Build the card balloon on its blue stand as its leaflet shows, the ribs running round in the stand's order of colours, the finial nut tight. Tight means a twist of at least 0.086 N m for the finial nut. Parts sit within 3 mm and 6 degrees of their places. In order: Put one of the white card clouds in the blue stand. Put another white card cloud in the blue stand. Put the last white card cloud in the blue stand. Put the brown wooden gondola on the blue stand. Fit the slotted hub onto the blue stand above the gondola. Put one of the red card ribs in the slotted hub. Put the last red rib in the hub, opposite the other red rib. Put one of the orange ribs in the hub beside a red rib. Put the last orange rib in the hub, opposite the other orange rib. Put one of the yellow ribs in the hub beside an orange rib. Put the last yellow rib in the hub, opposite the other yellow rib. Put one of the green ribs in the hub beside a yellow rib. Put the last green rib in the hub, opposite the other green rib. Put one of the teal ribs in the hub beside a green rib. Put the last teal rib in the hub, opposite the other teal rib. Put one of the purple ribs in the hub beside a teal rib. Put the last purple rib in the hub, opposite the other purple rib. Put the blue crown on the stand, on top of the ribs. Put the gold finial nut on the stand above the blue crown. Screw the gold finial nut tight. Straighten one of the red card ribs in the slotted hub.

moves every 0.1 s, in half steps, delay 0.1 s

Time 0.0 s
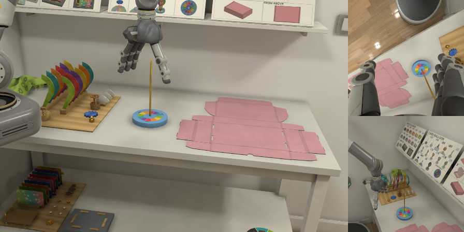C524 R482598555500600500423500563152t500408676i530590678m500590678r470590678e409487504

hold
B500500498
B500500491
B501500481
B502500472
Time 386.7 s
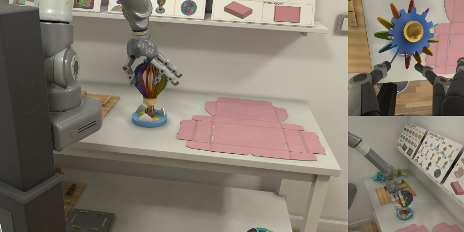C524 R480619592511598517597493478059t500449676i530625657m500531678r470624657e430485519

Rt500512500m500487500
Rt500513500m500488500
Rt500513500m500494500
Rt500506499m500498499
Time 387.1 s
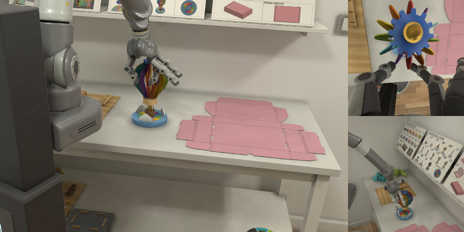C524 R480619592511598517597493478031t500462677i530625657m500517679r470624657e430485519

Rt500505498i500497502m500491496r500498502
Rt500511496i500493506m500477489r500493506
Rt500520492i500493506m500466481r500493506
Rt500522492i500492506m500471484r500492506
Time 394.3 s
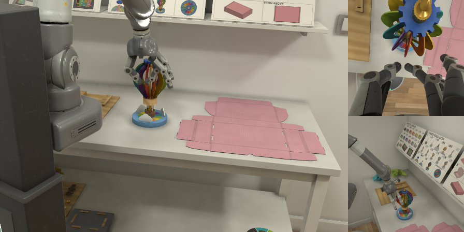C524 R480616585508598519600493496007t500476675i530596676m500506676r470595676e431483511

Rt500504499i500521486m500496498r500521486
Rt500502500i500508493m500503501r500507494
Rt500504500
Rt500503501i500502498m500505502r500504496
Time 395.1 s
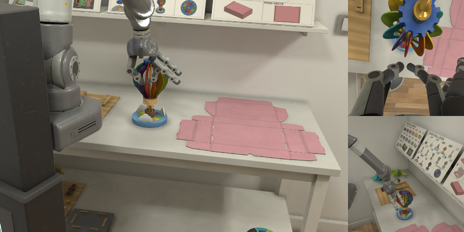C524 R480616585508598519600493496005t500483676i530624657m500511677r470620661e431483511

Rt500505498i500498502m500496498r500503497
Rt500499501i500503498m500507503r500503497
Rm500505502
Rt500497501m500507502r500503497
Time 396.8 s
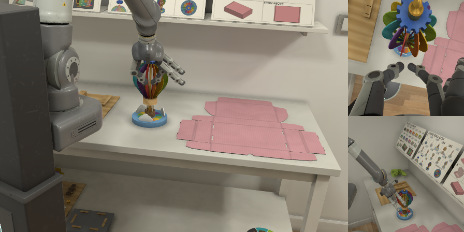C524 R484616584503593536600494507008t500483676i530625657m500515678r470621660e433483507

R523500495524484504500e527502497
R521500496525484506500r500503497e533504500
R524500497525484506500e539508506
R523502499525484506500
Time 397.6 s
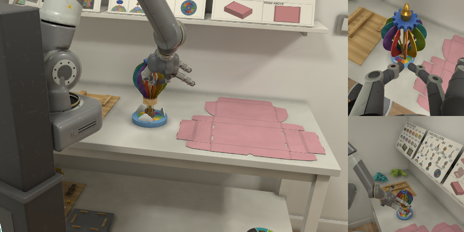C524 R492617586486576563596496527008t500483676i530625657m500515678r470625657e448486511

R491508527
R493506519
R494506513
hold
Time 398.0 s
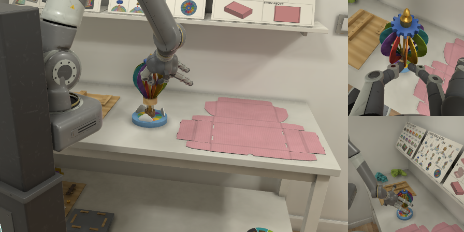C524 R491619591485575564596496528008t500483676i530625657m500515678r470625657e450488515

hold
hold
R497500499
R494500499
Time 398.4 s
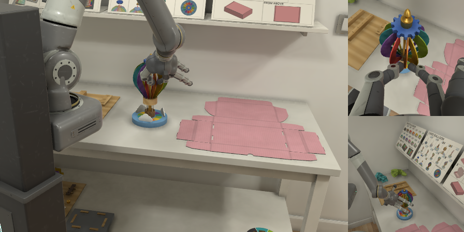C524 R490619591485575564596496528008t500483676i530625657m500515678r470625657e450488515

R492500498
R493500497
R496500498
R496500498
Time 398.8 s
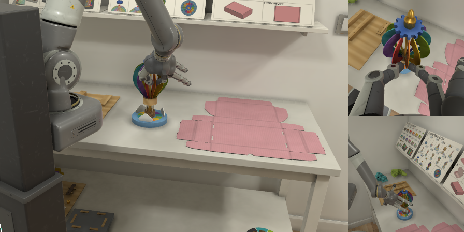C524 R489619591485575564596496528008t500483676i530625657m500515678r470625657e450488515

hold
hold
R500500500
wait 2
R508492483
R515484467
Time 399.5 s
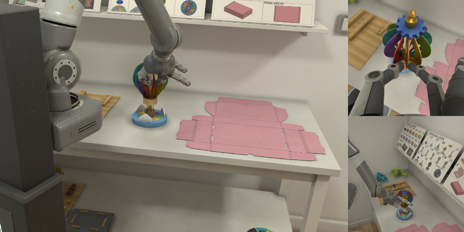C524 R488619591485575564596496528008t500483676i530625657m500515678r470625657e449487514

R518482465500494500500
R521484477500488500500
R529490498501476502500
R536496513500462500500
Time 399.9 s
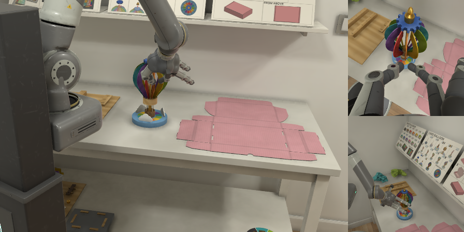C524 R492615584483575563595495532008t500483676i530625657m500515678r470625657e449487511

R545500526500450500500
R550502535502442499500
R551504539502438499500
R547504544501438502500
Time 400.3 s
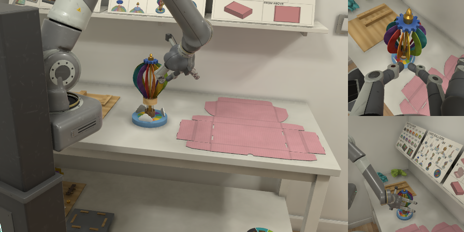C524 R501615589462575554577495563008t500483676i530625657m500515678r470625656e463495520

R537504548501440502500
R528506551503446501500
R515506547502456499500
R505506537502466499500
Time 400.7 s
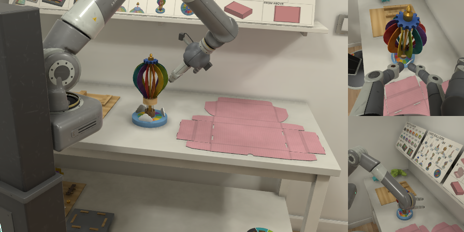C524 R509616599441575531541494591008t500483676i530625657m500515678r470625656e480510532

R488508526503478501500
R474510519503488501500
R471508511
R473506505
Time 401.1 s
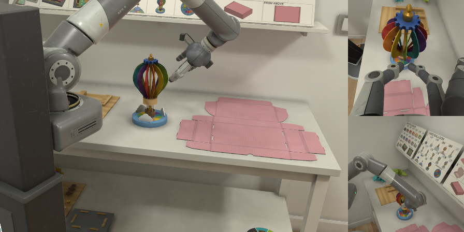C524 R507618605436574520523493597008t500483676i530625657m500515678r470625656e483517538

R482504502
R489504502
R494502502
hold
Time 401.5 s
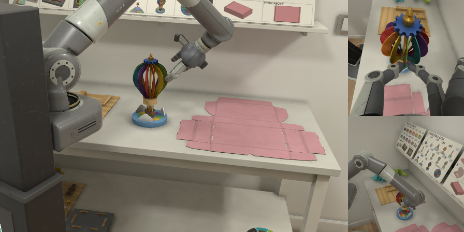C524 R503619606436574521523493597008t500483676i530625657m500515678r470625656e482516538

hold
hold
R500500496
R498500494
R498500494
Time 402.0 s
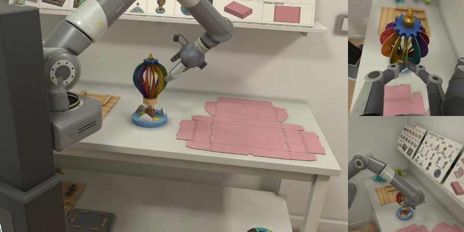C524 R502619606436574521523493597008t500483676i530625657m500515678r470625656e481516538

R500500496
R500500496
R500500496
R500500496
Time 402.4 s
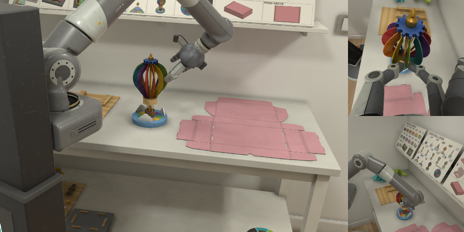C524 R502619604436574521523493597008t500483676i530625657m500515678r470625656e481515537

hold
hold
hold
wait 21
R519492497
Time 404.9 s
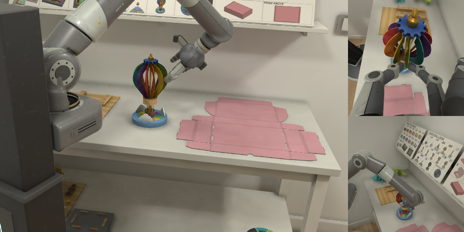C524 R502619604436574521523493597008t500483676i530625657m500515678r470625656e481515537

R537484495
R539482499499496498500
R530484507498490497500
R517488523497478492500
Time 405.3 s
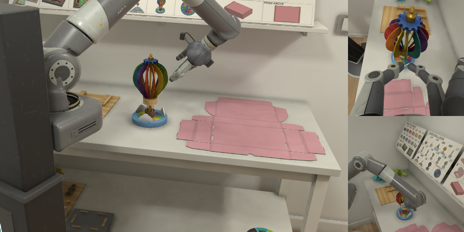C524 R509616603437575519521493598008t500483676i530625657m500515678r470625656e484517537

R506496536498468489500
R498502549499460487500
R494504554499456484500
R489504547499460484500
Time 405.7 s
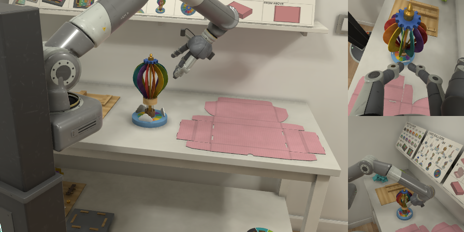C524 R510615612441581502495493600008t500483676i530625657m500515678r470625656e485524544

R485506533500468488500
R476508515500480493500
R468510501502490496500
R468510494
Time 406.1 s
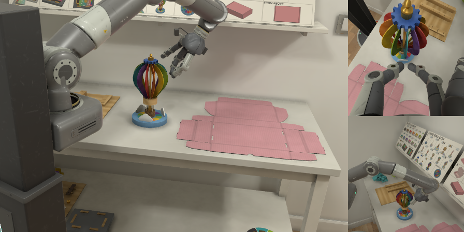C524 R506617617448585490474495596008t500483676i530625657m500515678r470625656e482530552

R476508492
R484506493
R488502496
hold
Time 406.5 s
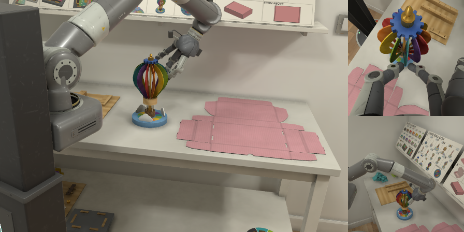C524 R501619616448585491473494596008t500483676i530625657m500515678r470625656e479525551

R498500501
hold
hold
R502500496
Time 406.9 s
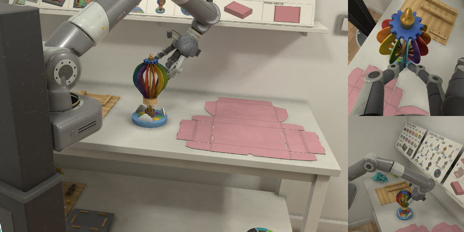C524 R501619616448585491473494596008t500483676i530625657m500515678r470625656e479524550

R503500493
R502500492
R500500493
R501500494
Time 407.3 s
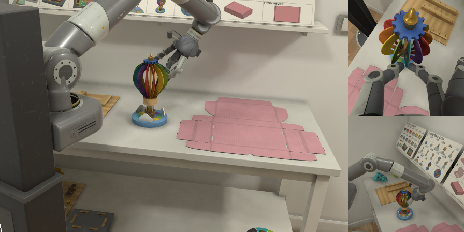C524 R501619614448585491473494596008t500483676i530625657m500515678r470625656e479524550

R502500496
hold
R501498497
hold
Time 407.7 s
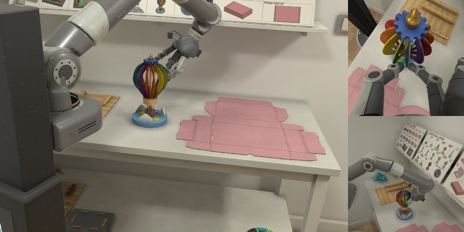C524 R501619614448585491473494596008t500483676i530625657m500515678r470625656e479523549

hold
hold
hold
R519492507
R536484515
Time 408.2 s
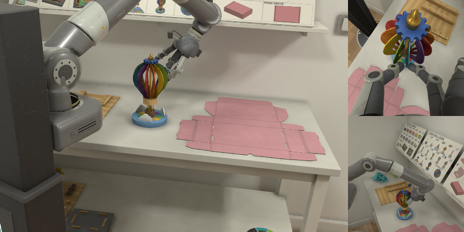C524 R502619614448585491473494596008t500483676i530625657m500515678r470625656e479523549

R536482520499496498500
R523486521501488497500
R502492525505476492500
R485500528507466489500
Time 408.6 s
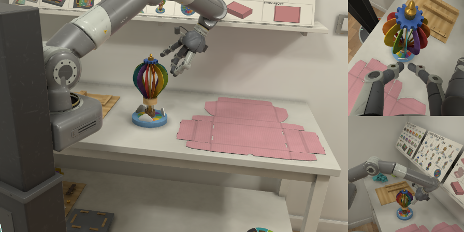C524 R508615618451586488466494594008t500483676i530625657m500515678r470625656e482530552

R471504533509458485500
R467506535512454485500
R470504531510460489500
R476504522506470491500
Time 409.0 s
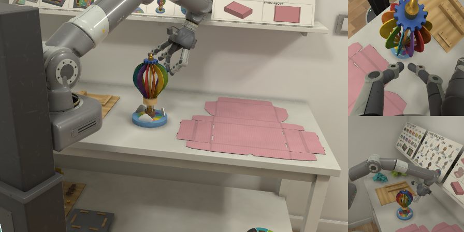C524 R503616625464592481438492578008t500483676i530625657m500515678r470625656e476530557

R478504509501480494500
R475504497499488498500
R477506486499494498500
R481508481
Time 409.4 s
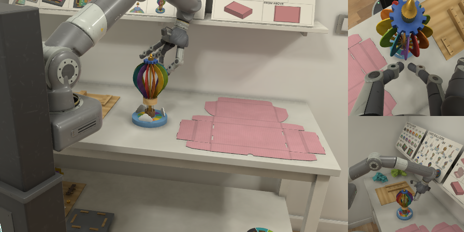C524 R498617626470593477427493568008t500483676i530625657m500515678r470625656e472528559

R486506485
R492504491
R497502495
hold
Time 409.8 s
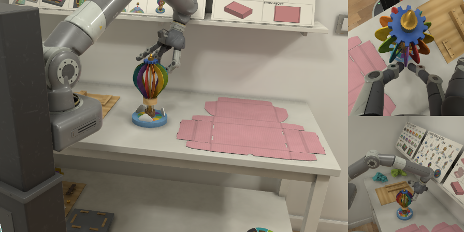C524 R495619623471593477427494568008t500483676i530625657m500515678r470625656e470524557

hold
hold
R503500498
R507500496
R506500494
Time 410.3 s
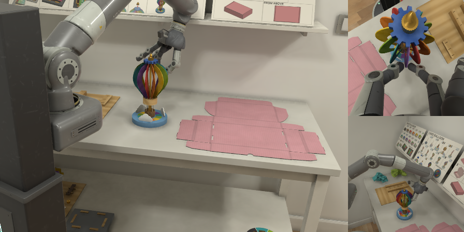C524 R495619623471593477427494568008t500483676i530625657m500515678r470625656e470524556

R504500495
R503500498
R503500498
R502500496
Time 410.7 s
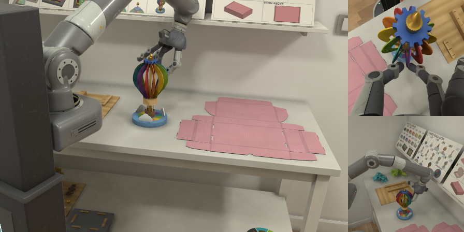C524 R496619622471593477427494568008t500483676i530625657m500515678r470625656e471523556

hold
hold
hold
hold
R511494514
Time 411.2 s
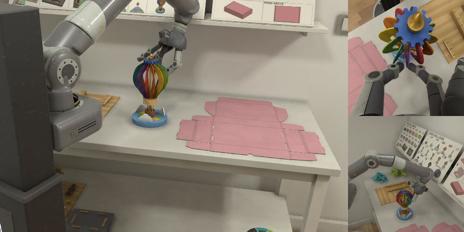C524 R497619622471593477427494568008t500483676i530625657m500515678r470625656e471523556

R522486527
R525484525500502500500
R524484511502506499500
R524484492505512497500
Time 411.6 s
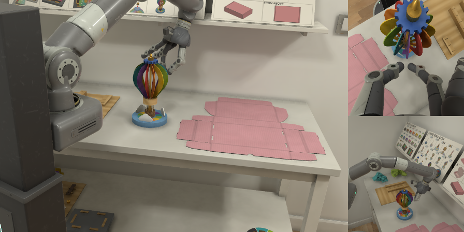C524 R501616626471593478428494569008t500483676i530625657m500515678r470625656e472528559

R526484477506518494500
R531474466505526490500e490448461
R537464460506534487500e485440457
R539460457503538486500
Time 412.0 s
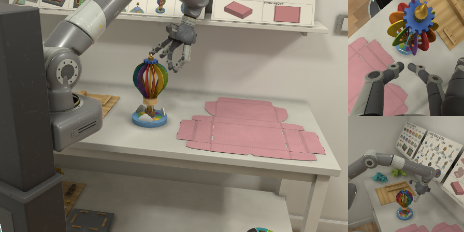C524 R507611621473595486440495580008t500483676i530625657m500515678r470625656e472522553

R542460457502538485500
R536466463500534486500
R527470469500528488500
R521480477498518494500
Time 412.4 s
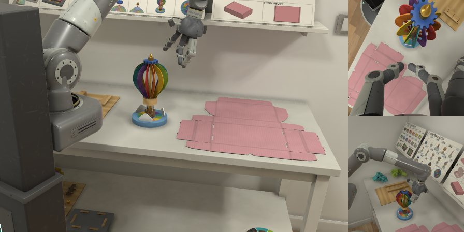C524 R516603613481598494464499593008t500483676i530625657m500515678r470625656e469510544

R515488486500512496500
R508494495
hold
hold
